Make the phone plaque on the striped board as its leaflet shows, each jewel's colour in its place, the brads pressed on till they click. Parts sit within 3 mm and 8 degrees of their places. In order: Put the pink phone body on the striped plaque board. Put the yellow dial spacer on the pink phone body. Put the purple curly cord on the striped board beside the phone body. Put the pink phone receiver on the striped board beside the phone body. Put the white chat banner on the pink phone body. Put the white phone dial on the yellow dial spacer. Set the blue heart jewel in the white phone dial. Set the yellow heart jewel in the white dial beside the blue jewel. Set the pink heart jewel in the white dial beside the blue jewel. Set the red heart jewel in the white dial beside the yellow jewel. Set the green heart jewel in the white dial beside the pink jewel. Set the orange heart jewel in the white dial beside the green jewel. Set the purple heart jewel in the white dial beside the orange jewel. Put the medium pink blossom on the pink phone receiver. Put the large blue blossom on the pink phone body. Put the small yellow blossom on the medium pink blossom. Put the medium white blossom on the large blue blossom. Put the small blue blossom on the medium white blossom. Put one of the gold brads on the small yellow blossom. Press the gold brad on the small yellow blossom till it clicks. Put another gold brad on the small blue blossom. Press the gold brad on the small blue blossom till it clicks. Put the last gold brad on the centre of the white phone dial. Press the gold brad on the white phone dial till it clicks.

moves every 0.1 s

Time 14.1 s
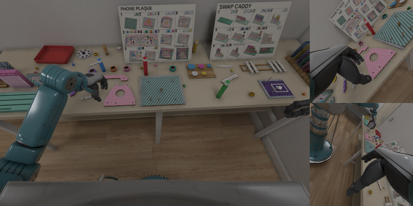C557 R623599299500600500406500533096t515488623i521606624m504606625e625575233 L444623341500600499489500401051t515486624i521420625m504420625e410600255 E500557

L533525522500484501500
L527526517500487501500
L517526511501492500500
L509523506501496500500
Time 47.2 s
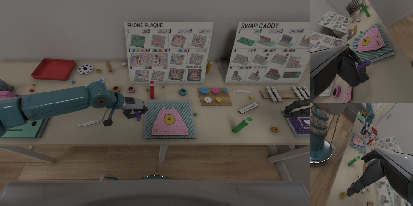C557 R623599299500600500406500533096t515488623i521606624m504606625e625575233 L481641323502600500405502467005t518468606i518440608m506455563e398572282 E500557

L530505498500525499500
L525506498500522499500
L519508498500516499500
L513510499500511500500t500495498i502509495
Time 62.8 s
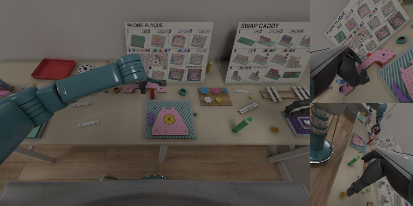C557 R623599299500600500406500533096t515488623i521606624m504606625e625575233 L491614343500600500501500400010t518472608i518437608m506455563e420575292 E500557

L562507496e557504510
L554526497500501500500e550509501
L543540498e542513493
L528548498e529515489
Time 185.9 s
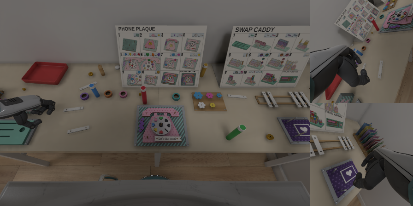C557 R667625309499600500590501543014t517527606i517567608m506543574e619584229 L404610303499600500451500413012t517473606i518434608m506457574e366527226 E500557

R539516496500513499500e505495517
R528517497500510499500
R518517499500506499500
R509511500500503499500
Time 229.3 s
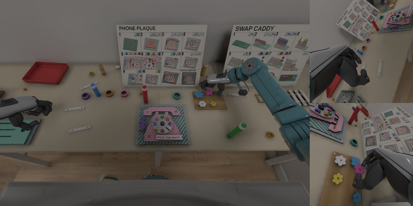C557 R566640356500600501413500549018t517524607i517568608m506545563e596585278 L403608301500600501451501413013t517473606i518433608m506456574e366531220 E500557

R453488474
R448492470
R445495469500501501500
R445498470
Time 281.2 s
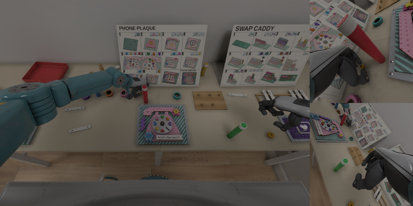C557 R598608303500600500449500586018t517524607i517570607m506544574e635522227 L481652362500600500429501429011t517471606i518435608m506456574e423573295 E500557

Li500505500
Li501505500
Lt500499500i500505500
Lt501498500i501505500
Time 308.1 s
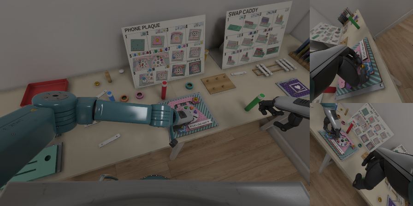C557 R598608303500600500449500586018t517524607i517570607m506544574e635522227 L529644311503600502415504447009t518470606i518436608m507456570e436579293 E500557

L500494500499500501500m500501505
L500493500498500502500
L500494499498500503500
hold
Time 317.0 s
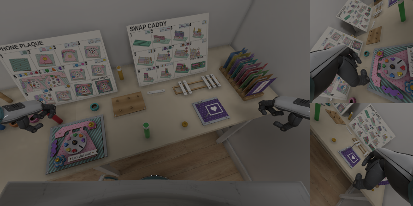C557 R598609303500600500449500586018t517524607i517570607m506544574e635522227 L402616302500600501450500413013t518473606i517433608m506457574e365534223 E500557

B505483500
B503491500
hold
hold
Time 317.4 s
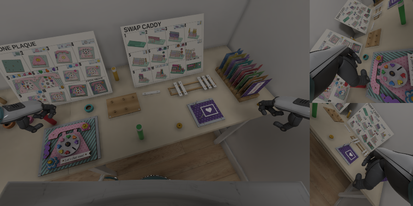C557 R598609303500600500449500586018t517524607i517570607m506544574e635522227 L402616302500600501450500413013t518473606i517433608m506457574e365534223 E500557

hold
hold
hold
R505500505500504500500t500502499i500499500
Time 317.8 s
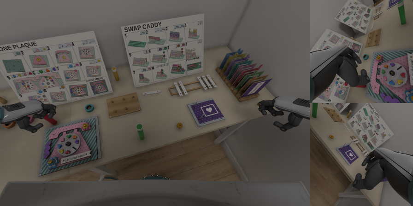C557 R598609303500600500449500586018t517524607i517570607m506544574e635522227 L402616302500600501450501413013t518473606i517433608m506457574e365534223 E500557

R510501511500509500500t500503499i500498500m500500499
R515506519500514500500t500502500m499500500
R519510524500518500500t500501500
R523513528500521500500t500503499i500497499m500500498
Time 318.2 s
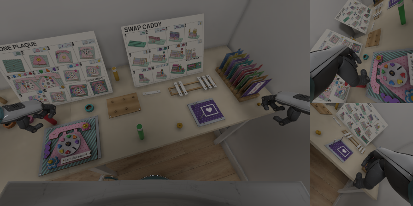C557 R604611310500600500466500594015t517526606i517568607m506543574e636527230 L402616302500600501450501413013t518473606i517433608m506457574e365534223 E500557

R527516531500524500500t500499500i500499500m501500500
R528518533501525500500t500501500i500497500m501500500
R528518533501525499500t500500501i500500501m500500502
R528519533500525499500t500501500i500499500m499500500
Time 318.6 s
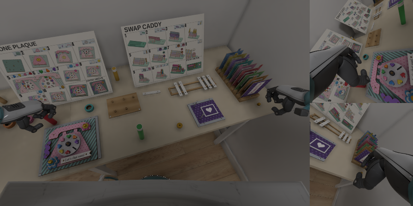C557 R615618324500600500501500600012t517528606i517566608m507543574e636537238 L402616302500600501450501413013t518473606i517433608m506457574e365534223 E500557

R527521533500525499500i500501500m500500501
R527524532500525499500t500499500
R526526531501524499500
R523529526501521499500
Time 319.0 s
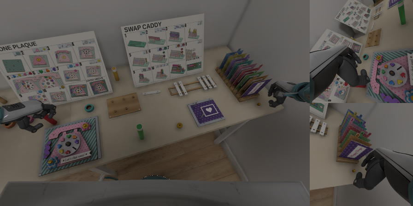C557 R626628338500600500536500593013t517527606i517567608m507543574e633551249 L402616302500600501450501413013t518473606i517433608m506457574e365534223 E500557

R518531521500517499500
R512529514500511499500
R506525507500506499500
R502516502
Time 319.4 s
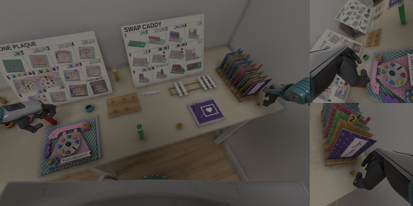C557 R632640344500600500553500585013t517527606i517567608m507543575e628561257 L402616302500600501450501413013t518473606i517433608m506457574e365534223 E500557

hold
hold
hold
hold
R503507503
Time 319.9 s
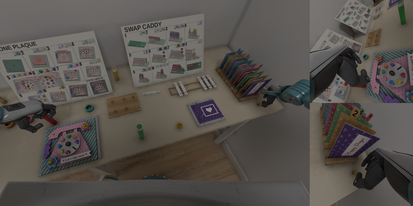C557 R632641344501600500553500585013t517527606i517567608m507543575e627562258 L402616302500600501450501413013t518473606i517433608m506457574e365534223 E500557

R506514505
R505517504
R502517501
R500515500e495506505
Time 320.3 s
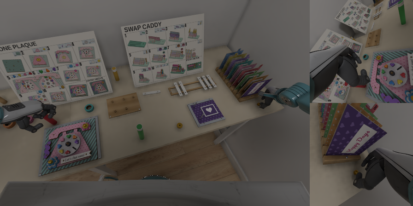C557 R634648346500600500553500585013t517527606i517567608m507543575e624566260 L402616302500600501450501413013t518473606i517433608m506457574e365534223 E500557

R499513500e496504504
R500508500
R500505500
R500503500
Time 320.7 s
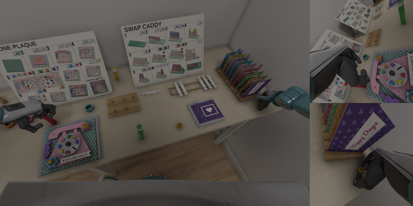C557 R634652346501600500553500585013t517527606i517567608m507543575e623567262 L402616302500600501450501413013t518473606i517433608m506457574e365534223 E500557

R500502500
hold
hold
Rt500503500i500497500
Rt501505500i501495500
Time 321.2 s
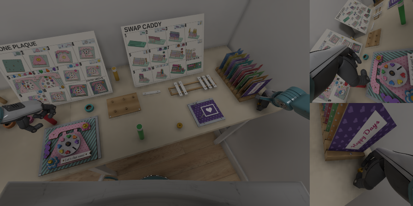C557 R634652346501600500553500585011t517528606i517565608m507543575e623567262 L402616302500600501450501413013t518473606i517433608m506457574e365534223 E500557

hold
Ri500495500
Rt500502500i500495500
Ri500495500
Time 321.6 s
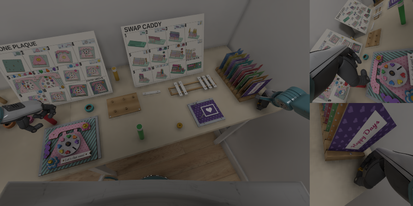C557 R634652346501600500553500585004t518532607i518559608m507543575e623567262 L402616302500600501450501413013t518473606i517433608m506457574e365534223 E500557

Rt500502500i501495500
Rt500501499i500498499m500500499
Rt501506496i501494496m500500497
Rt501511494i502490493
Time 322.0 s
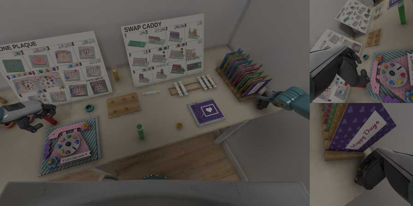C557 R634652346501600500553500585002t518533606i518558607m507543573e623567262 L402616302500600501450501413013t518473606i517433608m506457574e365534223 E500557

Rt501511494m500500497
Rt501512494i502488493m500500497
Rm500500497
Rm500500497
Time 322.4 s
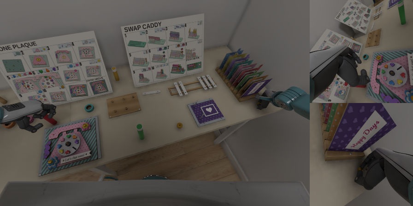C557 R634652346501600500553500585002t518534606i518558608m507544569e623567262 L402616302500600501450501413013t518473606i517433608m506457574e365534223 E500557

Rm500500497
hold
R500495500m500500497
R500488500
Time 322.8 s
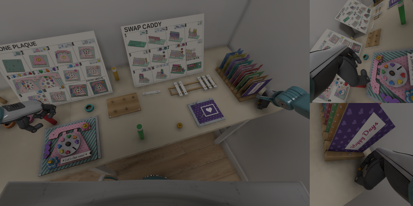C557 R634651346501600500553500585002t518534606i518558608m507544566e623567262 L402616302500600501450501413013t518473606i517433608m506457574e365534223 E500557

R499478500m500500497
R496468500
R490457499500499500500
R481450497500497500500m500501499
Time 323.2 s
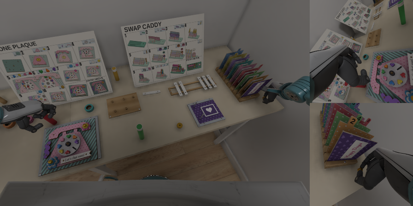C557 R631636345501600500552499586002t518534606i518558608m507544563e628560258 L402616302500600501450501413013t518473606i517433608m506457574e365534223 E500557

R469450496500496501500
R459455494500495501500
R450464493499493500500
R443473493499493500500
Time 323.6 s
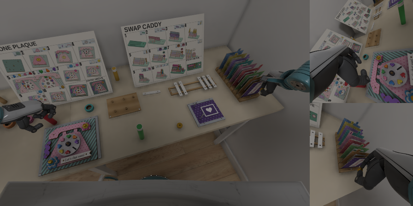C557 R612618343501600500545499590002t518534606i518558608m507545563e631553255 L402616302500600501450501413013t518473606i517433608m506457574e365534223 E500557

R439481492499493500500e496501511
R438487492500492500500
R437492492500492501500
R437496492499492501500
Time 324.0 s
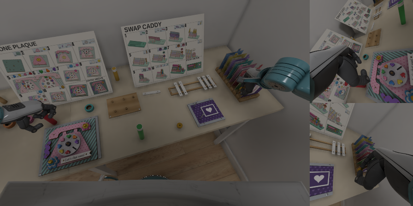C557 R586613339501600501534499594002t518534606i518558608m507545563e628556260 L402616302500600501450501413013t518473606i517433608m506457574e365534223 E500557

R437498492499492500500
R437501491500492500500
R437502491500492500500e474519529
R438503492499492500500
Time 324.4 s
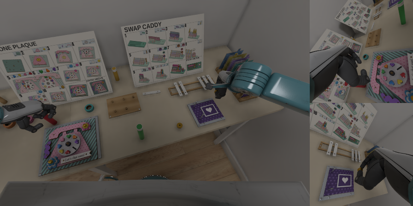C557 R559613335501600501523499597002t518534606i518558608m507545563e619565272 L402616302500600501450501413013t518473606i517433608m506457574e365534223 E500557

R444502493499493500500
R452502493500494500500
R462500494500495501500
R473499496500496501500
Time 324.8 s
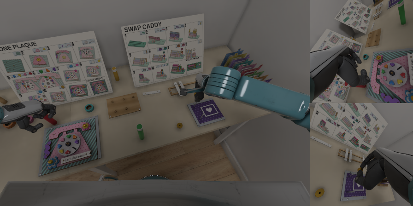C557 R540613332500600500515500599002t518534606i518558608m507545563e606572281 L402616302500600501450501413013t518473606i517433608m506457574e365534223 E500557

R486499498
hold
hold
hold
B499503500
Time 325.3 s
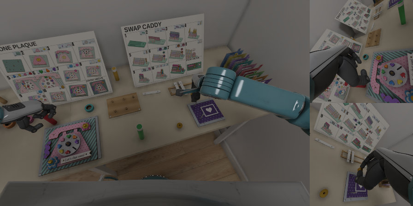C557 R538613332500600500514500599002t518534606i518558608m507545563e604573282 L402616302500600501450501413013t518473606i517433608m506457574e365534223 E500557

B497509500
B493518500
B489528500
B486536500
